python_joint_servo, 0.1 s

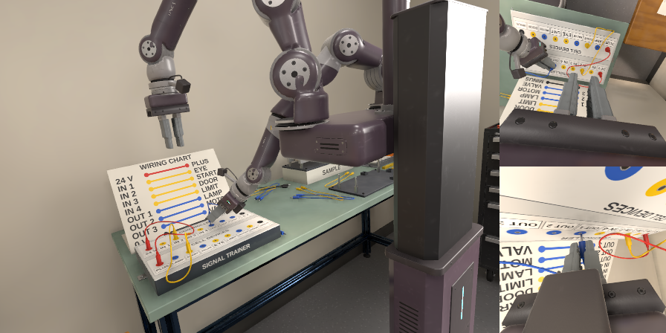R joints -60 62 59 31 -141 27 -23, 400 285 898, 61 50 -62, -63 77 0, 11. L joints 43 10 14 116 1 40 -43, 298 404 1174, 1 -1 -100, 0 100 -1, 18. Torso joints 871. Base. Camera -383 631 1240, 81 -54 -22, -57 -81 -12
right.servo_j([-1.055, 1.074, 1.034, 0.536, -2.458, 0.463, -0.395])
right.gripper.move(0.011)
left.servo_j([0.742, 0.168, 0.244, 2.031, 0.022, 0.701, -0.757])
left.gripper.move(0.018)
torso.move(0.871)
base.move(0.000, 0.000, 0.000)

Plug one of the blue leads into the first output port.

right.servo_j([-1.053, 1.127, 0.999, 0.519, -2.447, 0.441, -0.406])
right.gripper.move(0.000)
left.servo_j([0.743, 0.174, 0.242, 2.023, 0.022, 0.706, -0.758])
torso.move(0.870)
